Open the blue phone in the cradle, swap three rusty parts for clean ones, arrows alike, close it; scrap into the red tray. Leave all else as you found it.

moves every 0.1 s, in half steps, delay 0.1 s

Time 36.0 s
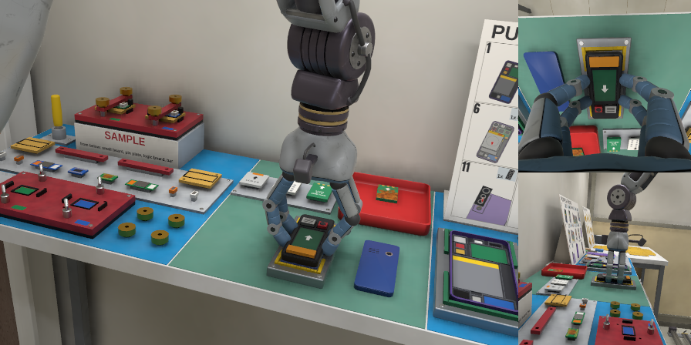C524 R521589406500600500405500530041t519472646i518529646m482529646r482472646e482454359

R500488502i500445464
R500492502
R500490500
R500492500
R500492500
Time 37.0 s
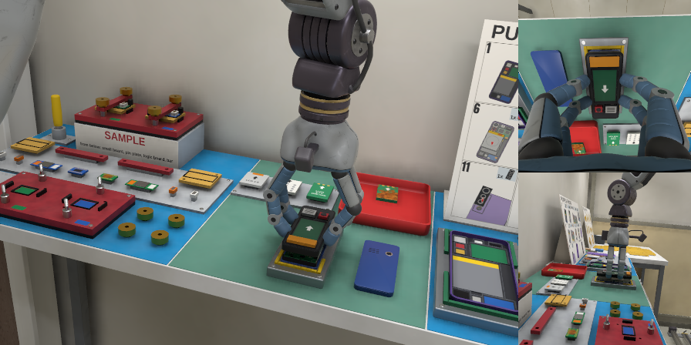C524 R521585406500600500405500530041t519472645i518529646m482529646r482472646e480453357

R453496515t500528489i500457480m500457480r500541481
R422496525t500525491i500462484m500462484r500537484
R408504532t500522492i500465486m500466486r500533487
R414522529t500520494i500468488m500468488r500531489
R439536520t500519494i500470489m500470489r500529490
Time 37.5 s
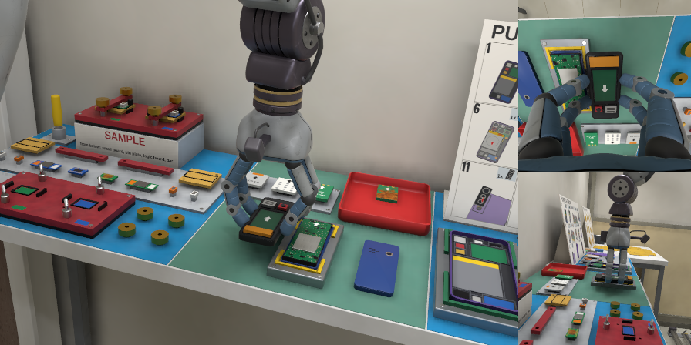C524 R503586412501600500405501530042t519472646i518529646m482529646r482471646e472451360

R467530510t500518494i500471490m500472490r500528490
R488516505t500518495i500473491m500473491r500527491
R498510500t500517495m500474491r500526491
R500514500i500474491
R502512500m500475491
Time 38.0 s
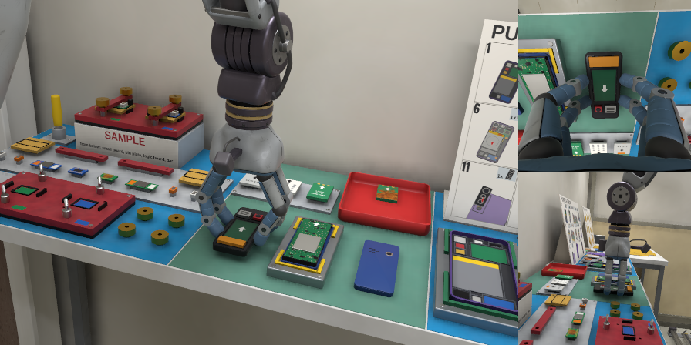C524 R499592413500600500405500530042t519471646i518529646m482529646r482471646e472453364

R502508500
Rt500517495i500475492m500475492r500525492
hold
Rt500516495
hold
Rt500512497i500481495m500481495r500519495
Rt500504499i500493499m500493499r500507499
Rt500499500i500501500m500501500r500500501
Rr500499500
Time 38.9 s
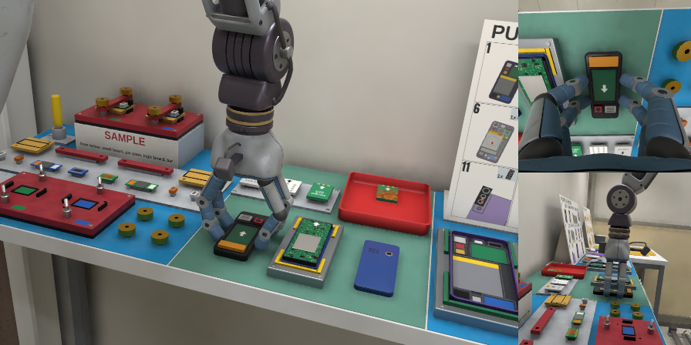C524 R499593413500600500405500530044t519470646i518529647m482529647r482470647e472454364

Ri500501500m500501500
Rt500499500r500499500
Rt500498500i500502500m500502500r500498500
Rt500498500
Rr500498500
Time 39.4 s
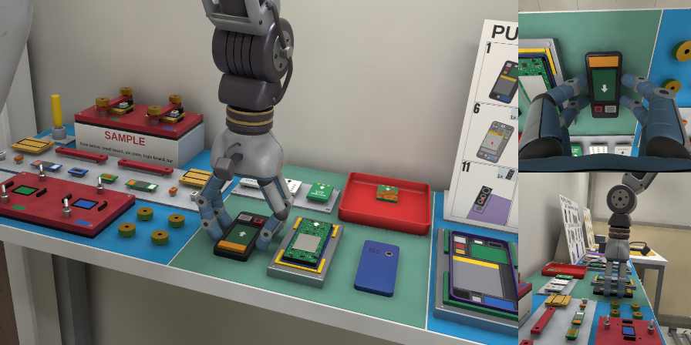C524 R499593413500600500405500530049t519467646i518532647m482532647r482468647e472454364

R500496500
R500490500
R500480500m500501500
R502474500
R510460497
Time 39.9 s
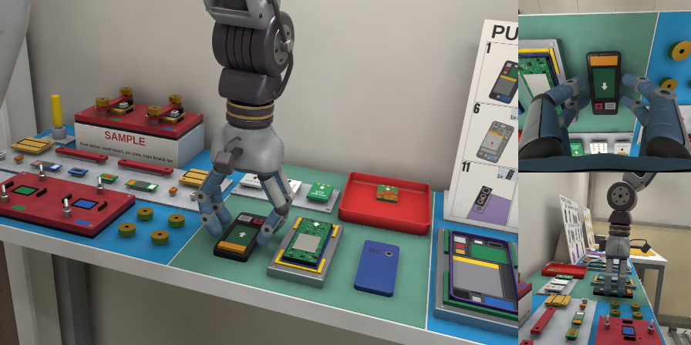C524 R499590413500600500405500530050t519467646i518533647m482533647r482467647e472453363

R525452491
R545462485
R559484482
R553502481
R539508488
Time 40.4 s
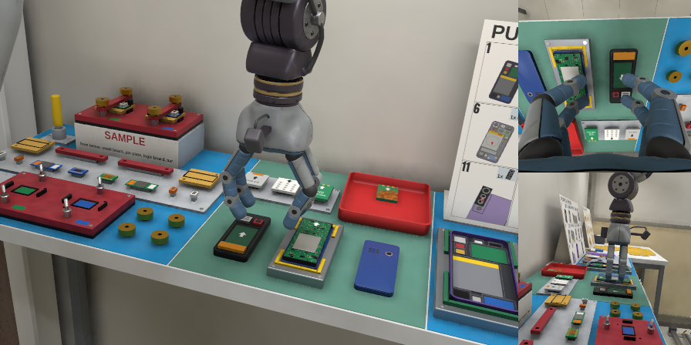C524 R510582410500600500405500530050t519467646i518533647m482533646r482467647e474450357

R518508493
hold
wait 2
Rt500499500i500501500
Rt500493503i500506502m500506502r500494502
Rt500481504i500519503m500519503r500481503
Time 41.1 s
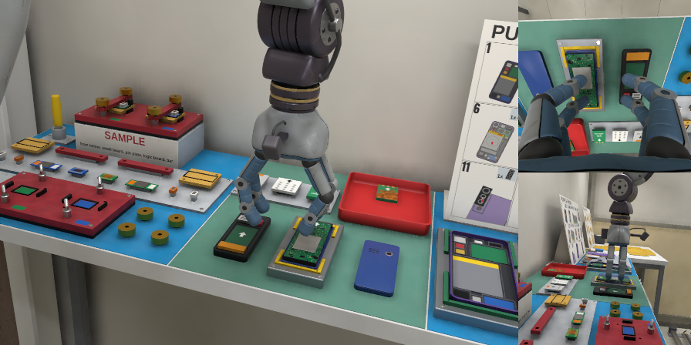C524 R512583409500600500405500530051t519466646i518533647m482533647r482467647e475451357

Rt500469502i500532502m500532502r500468502
Rt500471499i500534498m500534498r500466498
Rt500478497
Rt500489497
hold
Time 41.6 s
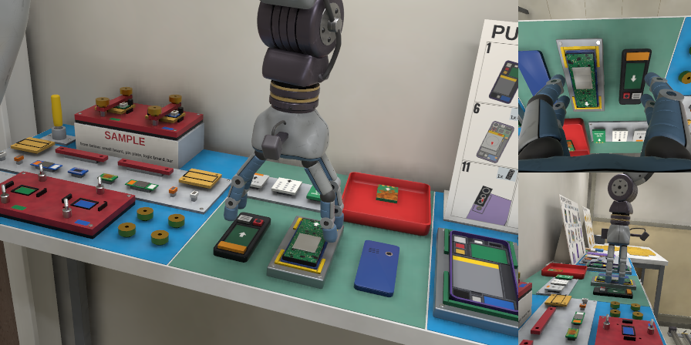C524 R512583409500600500405500530126t519429648i518572647m482572647r482428648e475451357

hold
hold
R502500500t500505500i500499500m500498500r500501500
R506500498t500508500i500495500m500495500r500505500
R508500498t500511500i500492500m500492500r500508500
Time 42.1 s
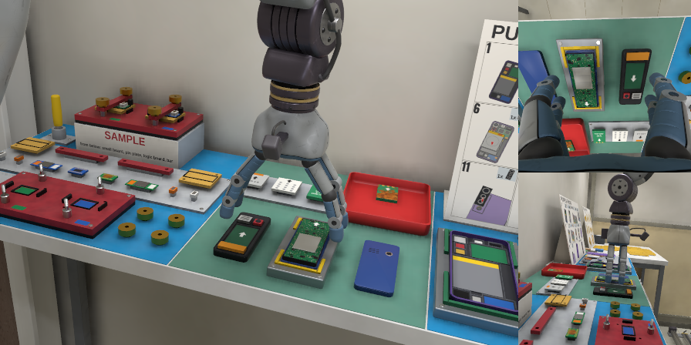C524 R512583409500600500405500530126t519427647i518573647m482573647r482427647e475451357

R508500496t500510500i500490500m500490500r500510500
R508500496t500508500i500490500m500490500r500510500
R510500497t500506500i500489500m500489500r500510500
R514500497t500504500i500489500m500489500r500510500
R516500495t500504500i500489500m500489500r500510500
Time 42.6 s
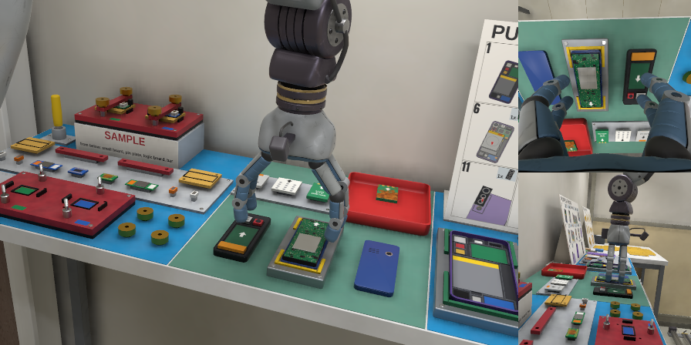C524 R515583408500600500405500530098t519443647i518557647m482557647r482443647e477451357

R516500495t500505500i500489500m500489500r500510500
R516502495t500507500i500489496m500489496r500510498
R516506495t500508499i500489491m500489491r500511493
R514510495t500508499i500489488m500489487r500511489
R512514495t500508495i500490487m500490487r500510486
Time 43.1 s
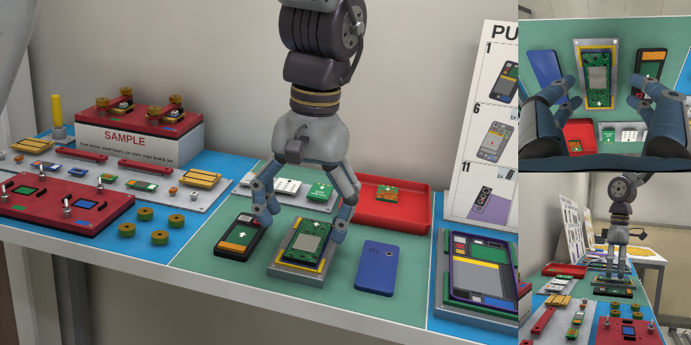C524 R519584407500600500405500530070t519453646i518539641m482539641r482459643e479452357

R510514497t500508492i500496493m500496493r500510489
R506514498t500509489i500497495m500496496r500504494
R504514498t500509488i500497498r500503498
R502514498t500509494i500500499m500501500
R502512498t500503502i500495498m500495498r500507498
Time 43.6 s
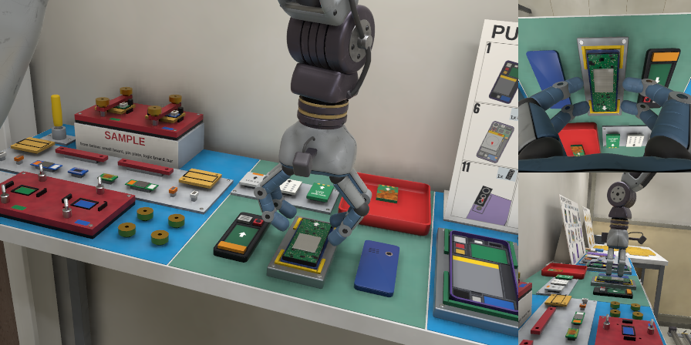C524 R521588406500600500405500530047t519467633i518530630m482530631r482470631e482454358

R500510500t500496504i500499500m500498500r500501500
R500508500t500498498
R500510500t500503495
R500514500t500504497i500495499m500495499r500504499
R500514500t500507498i500489496m500489496r500511496
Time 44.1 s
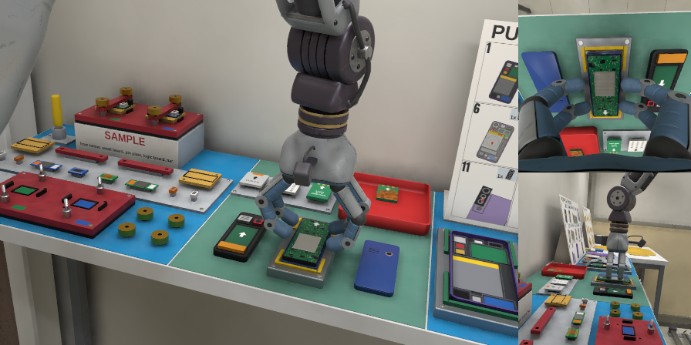C524 R521590406500600500405500530045t519468632i518529630m482528631r482472630e482455359

R498508500t500501499i500501500m500501500r500499500
Rt500500499
R500502500
Ri500503501m500505501
Rm500502501
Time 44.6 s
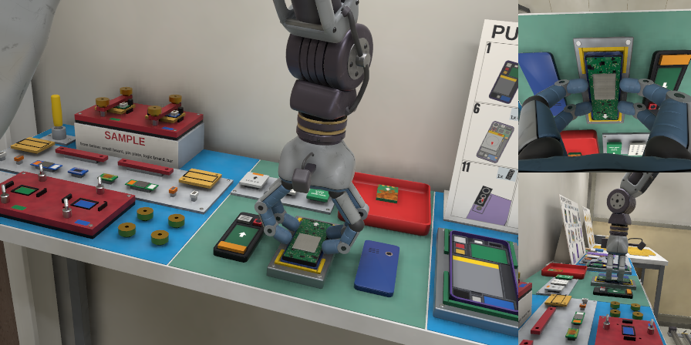C524 R521592406500600500405500530041t519471630i518528630m482527630r482472630e483456360

Rt500504500i500499500m500498500r500501500
Rt500507500i500495500m500495500r500505500
Rt500506500
Ri500495500m500495500r500505500
Rt500498499i500501500m500501500r500504500
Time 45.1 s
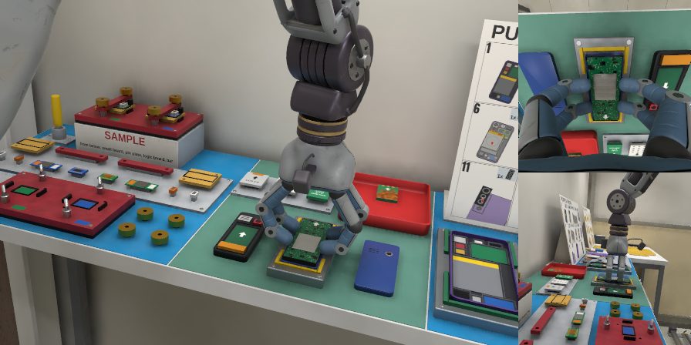C524 R521592406500600500405500530035t519475631i518526630m482526631r482475630e483456360

Rt500499499i500498500m500498500r500501500
Rt500501498i500495498m500495498r500505498
Rt500502499i500494498m500494498r500505498
hold
Ri500494498m500493498r500507498
R500500500t500503499
R500496500
R496490502r500507497
R473484510
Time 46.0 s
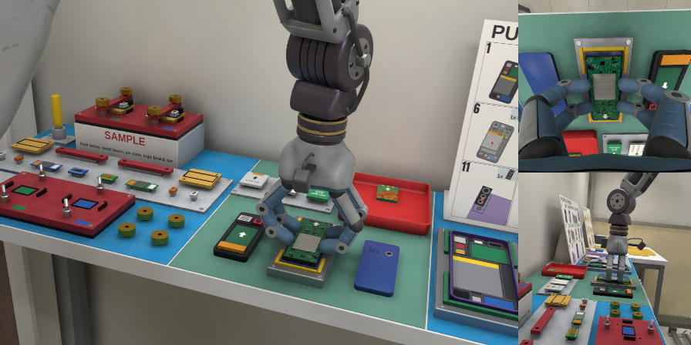C524 R521592406500600500405500530035t519475630i518525630m482525631r482475631e483456360

R447482519
R422488527
R412498531
R420510527
R443516519
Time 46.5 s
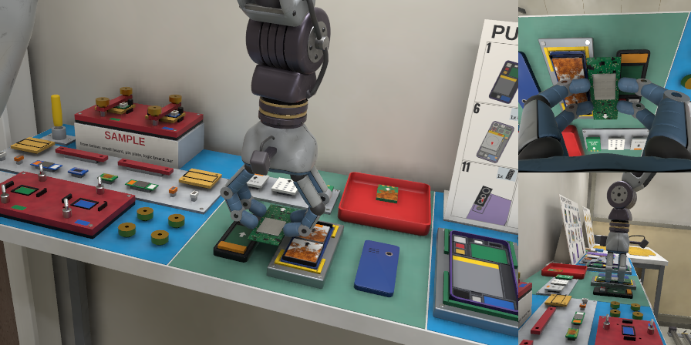C524 R507589411500600500405500530035t519475630i518525630m482525631r482475631e475453361

R469520508
R490516503
R500512502
R500508500
hold
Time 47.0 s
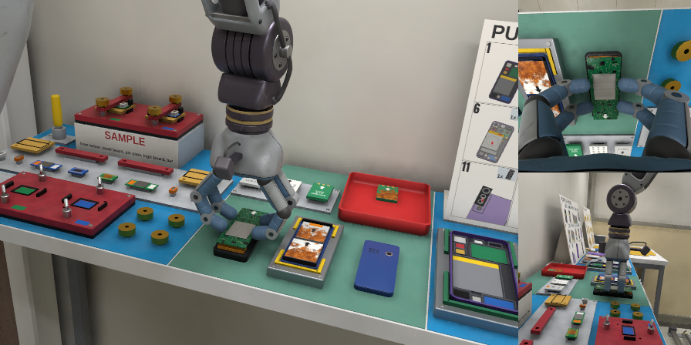C524 R499593413500600500405500530035t519475630i518525630m482525631r482475631e472454365

R500502500
hold
hold
R500500500t500502499i500495498m500495498r500505498
R500498500t500501500i500498500m500498500r500502500
R500496500t500499500i500501500m500501500r500499500
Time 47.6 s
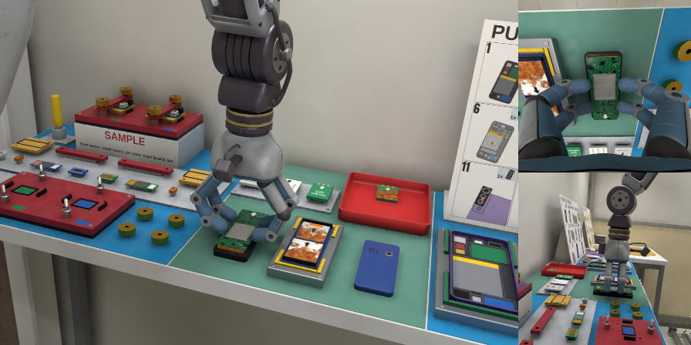C524 R499593413500600500405500530035t519475630i518525631m482525631r482475631e472454365

hold
R500494500t500498500i500502500m500502500
R504492498i500502500m500502500r500497500
R521484487m500502500r500498500
R542478472
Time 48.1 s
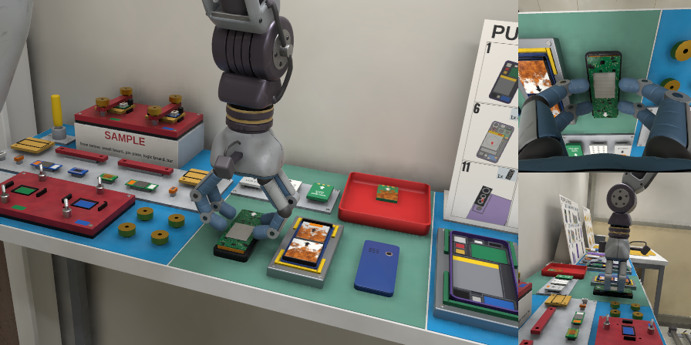C524 R499592413500600500405500530038t519473630i518527631m482527631r482474631e472453364

R567482456
R581494447
R577506449
R558510461
R531514480
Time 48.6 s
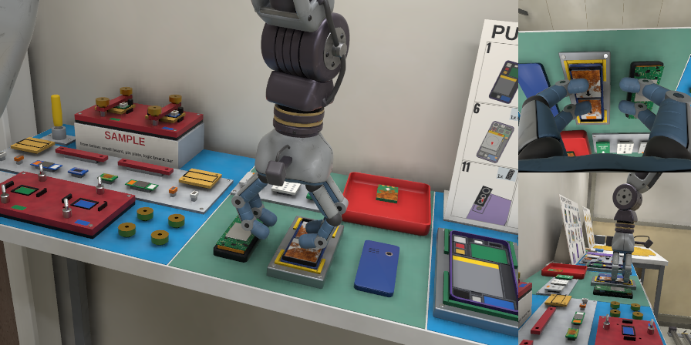C524 R517590402500600500405500530039t519473630i518527631m482528631r482473631e481453357

R510516493
R500514498
R500508500
R500504500
hold
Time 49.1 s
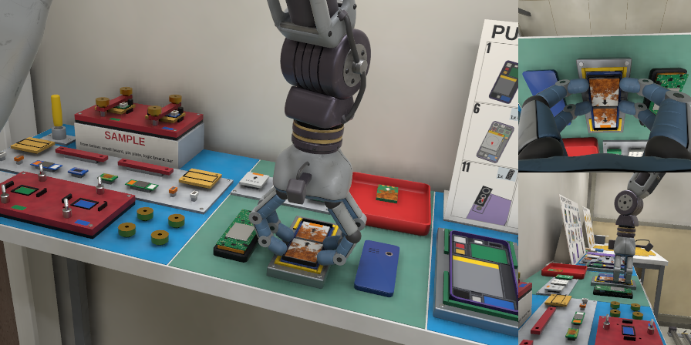C524 R519593400500600500405500530039t519473630i518527631m482528631r482473631e483454358

hold
Rt500503500i500498500m500498500r500502500
Rt500506500i500495500m500495500r500505500
hold
Rt500499500i500499500m500495500r500505500
Rt500500499i500498499m500498499r500502499
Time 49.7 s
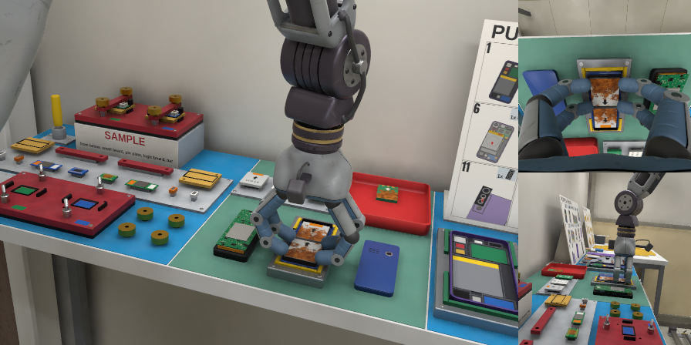C524 R519592400500600500405500530034t519475631i518525631m482525631r482476631e482454358

Rt500502498i500494498m500495498r500505498
R500500500
R500492500
R504484504i500494498m500494498r500506498
R521480521t500503499
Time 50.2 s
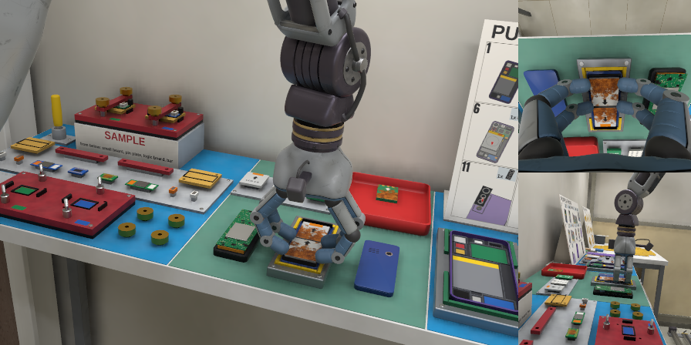C524 R519591401500600500405500530034t519475630i518525631m482525630r482476631e482453357

R541482543
R560490560500498500500
R570496568
R572500572500498500500
R572500572500496500500
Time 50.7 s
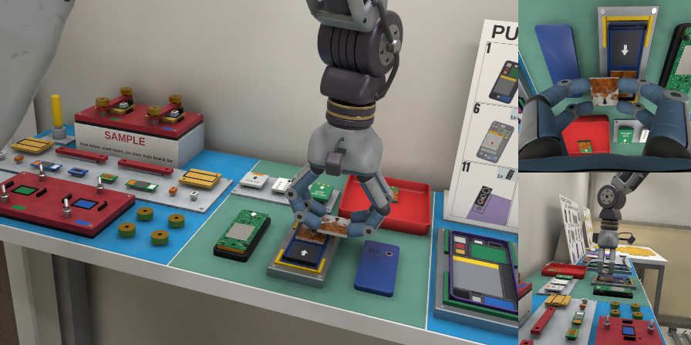C524 R534588415500600500404500529034t519475630i518524631m482525630r482475631e489460364

R572500572
R572502571
R566508566502498498500
R559516556
R536522534
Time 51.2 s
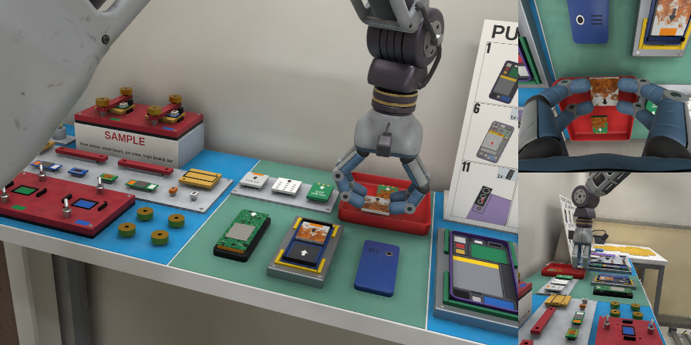C524 R549589431500600500404500527034t519475630i518524631m482525630r482475631e497472372

R513526513500500500500
R500522502
R500520500
R500512500
R500510500
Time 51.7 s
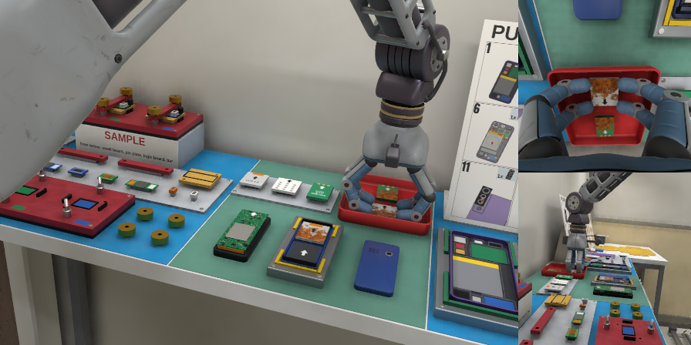C524 R552595434500600500404500527034t519475630i518524631m482525630r482475631e501478376

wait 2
R500500500i500495498m500496498r500505498
Rt500501500i500498500m500498500r500502500
R500498500t500499500i500501500m500501500r500499500
R500494500
R500482500t500498500i500502500m500502500r500498500
R494472502t500498500i500503500m500503500r500497500
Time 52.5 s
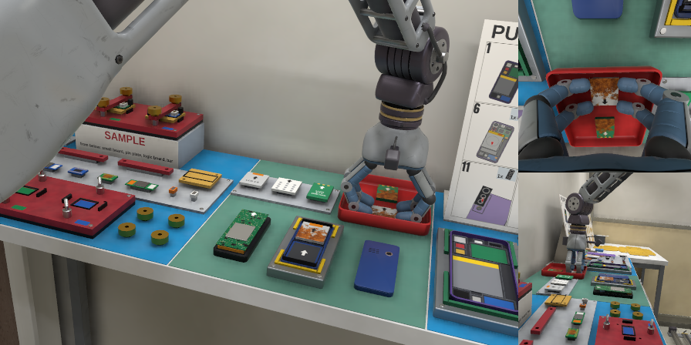C524 R552594434500600500404500527035t519474630i518525631m482525630r482475631e500478376

R465468516
R430474534500502500500
R405484546
R397494548500502500500
R393500550500504500500
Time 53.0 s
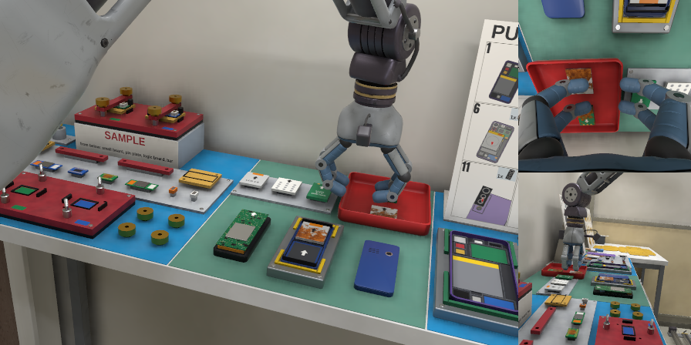C524 R540589440500600500404500528039t519472630i518528631m482528631r482472631e493473377

R397502548
R415506539
R438512528500502502500
R467514516
R488514507
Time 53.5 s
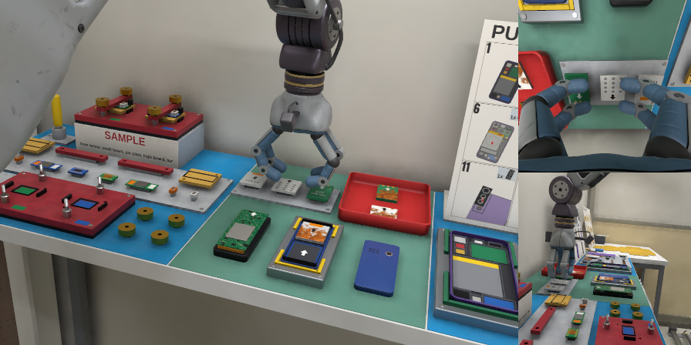C524 R516590450500600500405500530039t519472630i518528631m482528631r482472631e481472383

R500510500
R500506500
hold
hold
R500506500
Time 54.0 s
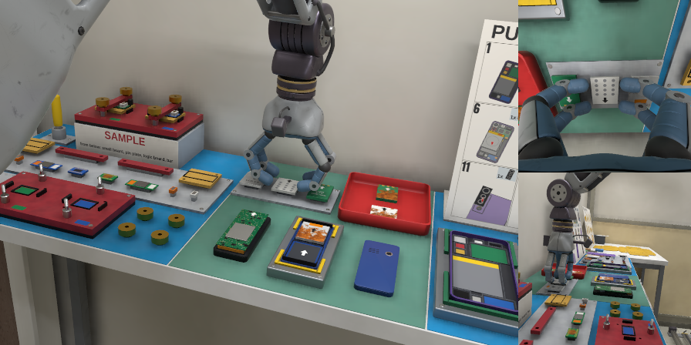C524 R516592451500600500405500530039t519472630i518528631m482528631r482472631e481472384

R500512500
R500514500
R500508500
hold
hold
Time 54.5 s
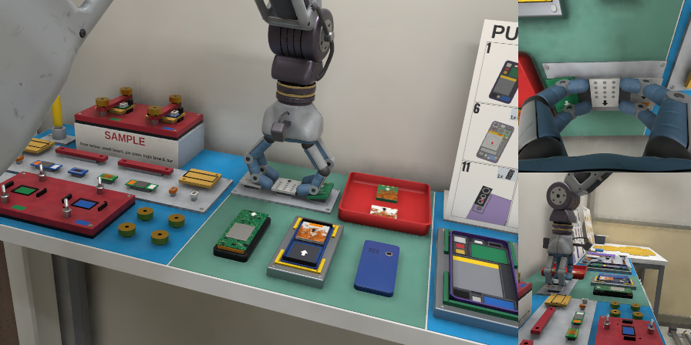C524 R516594451500600500405500530039t519473630i518528631m482528631r482472631e481473385

hold
Rt500505501i500496500m500497500r500504500
Rt500506501i500495500m500495500r500505500
Ri500495500r500505500
Rt500499500i500499500m500499500r500501500
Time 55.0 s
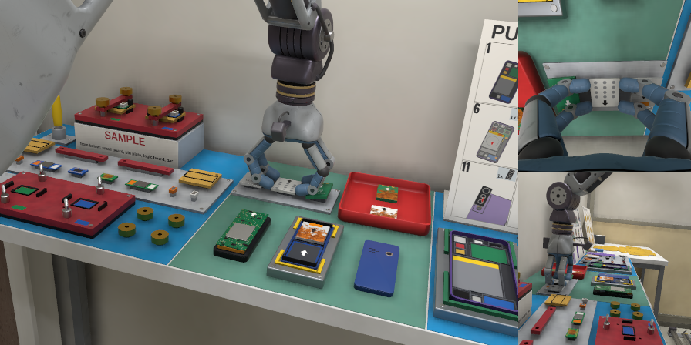C524 R516593451500600500405500530035t519476631i518526631m482526631r482475631e481473385

Rt500501498i500496498m500497498r500503498
Rt500502498i500493497m500494498r500505498
R500500500i500494498m500495498
R500492500500502500500
R501478482
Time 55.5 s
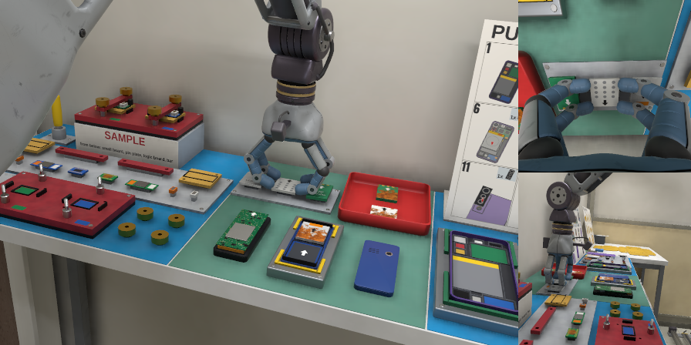C524 R516593451500600500405500530034t519475630i518525630m482525630r482476630e481473384

R503466452t500503499i500495498m500495498r500506498
R505468420
R506484396
R505494384
R505498380
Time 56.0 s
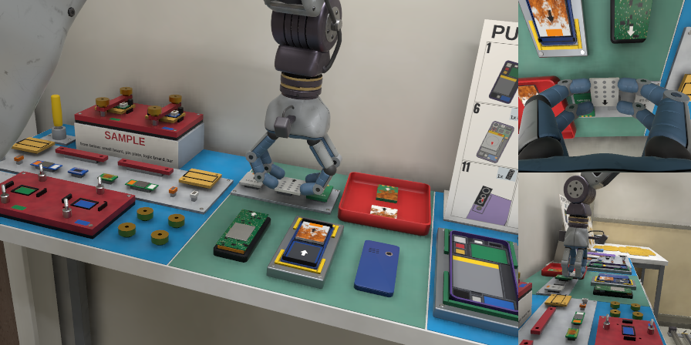C524 R517588434500600500405500531034t519475630i518525630m482525630r482476630e480461371

R505500382
R507502382
R506504396
R503508418
R501512448
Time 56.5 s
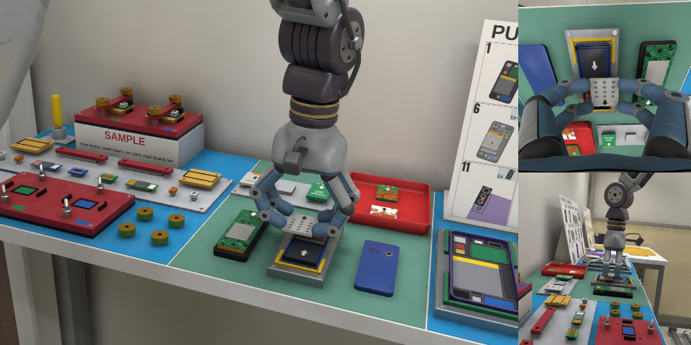C524 R519588407500600501405500531034t519475630i518525630m482525630r482476630e480454359

R501514476
R502512494
R500508500
hold
hold
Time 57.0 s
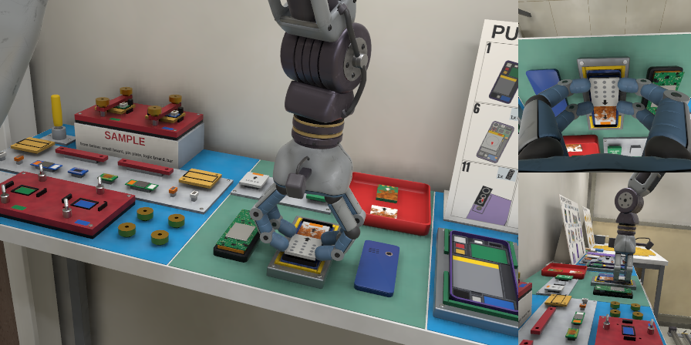C524 R519591400500600500405500531034t519475630i518525630m482525630r482476630e482453357

hold
R502504500
R502506500
R502508500
R500506500
R500506500
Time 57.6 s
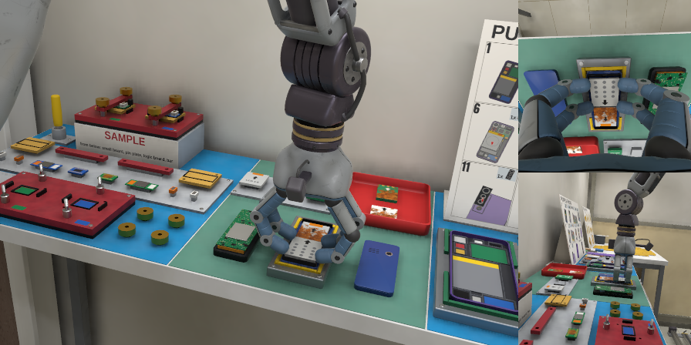C524 R519592401500600500405500531034t519475630i518525630m482525630r482476630e482454357

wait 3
Ri500496499m500496499r500504499
R500500500t500501500i500499500m500499500r500502500
R500498500t500499500i500501500m500501500r500499500
R500496500
R500494500t500498500i500502500m500502500r500498500
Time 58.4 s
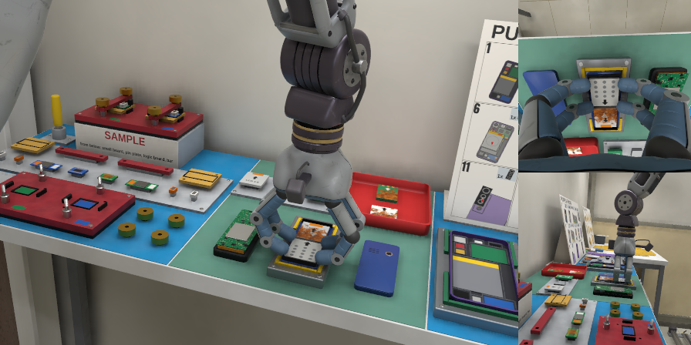C524 R519592400500600500405500531034t519475631i518525631m482525630r482476630e482454357

R502490504t500498500i500502500m500502500r500497500
R509486525500498500500i500502500
R515484545
R517494553
R515506549
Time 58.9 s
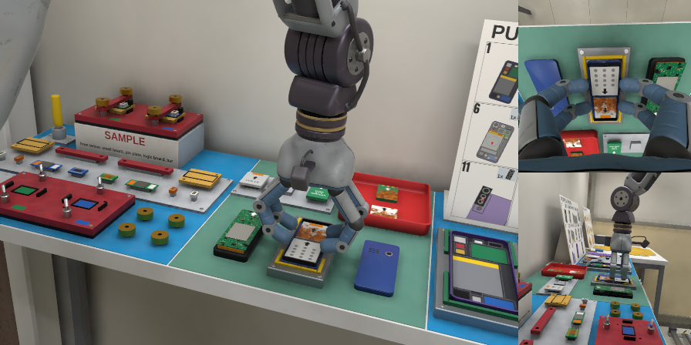C524 R521589405500600500405500530039t519473631i518527631m482527630r482473630e482454358

R510514531
R505516512
R500512500
R500510500
hold
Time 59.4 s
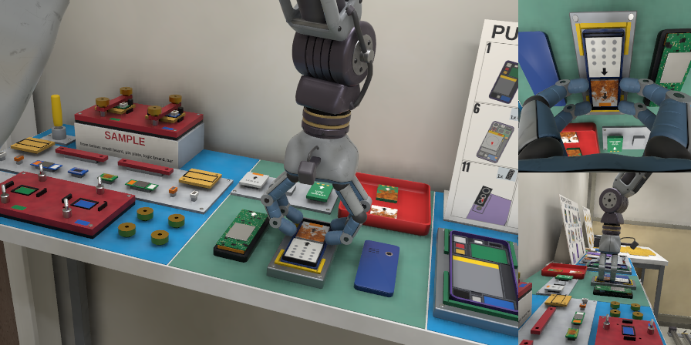C524 R523592412500600500405500530039t519473631i518528631m482527630r482472630e484458363

hold
hold
Rt500505500i500497500m500497500r500503500
Rt500506500i500495500m500496500r500505500
Rm500496500
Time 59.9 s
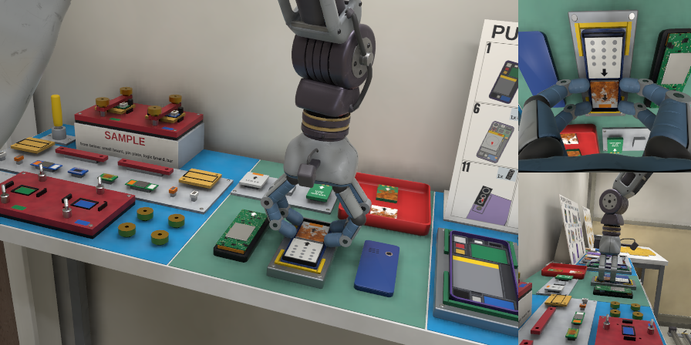C524 R523593412500600500405500530033t519476631i518525630m482525630r482475630e485458364

Rt500498500i500495500m500496500r500505500
Ri500501500m500501500r500505500
Rt500499499i500498499m500498499r500502499
Rt500503499i500495498m500495498r500506498
Rt500503499i500494498r500505498
hold
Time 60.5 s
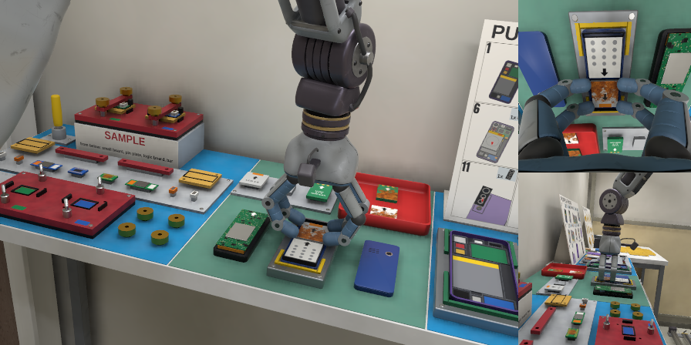C524 R523592412500600500405500530032t519476630i518524630m482524630r482477631e484458363

Rt500502499i500494498m500494498r500506498
R500498500
R500488500
R515480513r500507497
R540478534t500503499
R565486558500498500500
R580494571500496500500
